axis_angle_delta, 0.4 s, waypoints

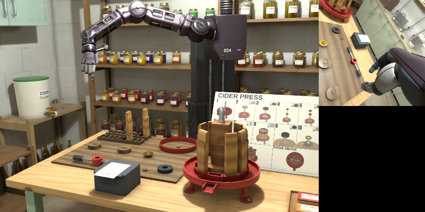R 138 -696 325, 2 -4 -100, 99 -11 3, 14, tips 12 21 105, 12 58 105, 6 37 62, -8 33 55, -18 33 50. Base. Camera 1663 -838 526, -94 27 -22, 28 96 -2

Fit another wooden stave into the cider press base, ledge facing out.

position: 0.2 0.0 0.0; rotation: -0.11 0.99 -0.01 0.2; gripper: 1.3; thumb: 0.0 0.0 0.0; index: 0.0 0.0 0.0; middle: 0.0 0.1 0.0; ring: 0.0 0.0 0.0; little: 0.0 0.1 0.0
base: -2.4 -0.9 -4.2
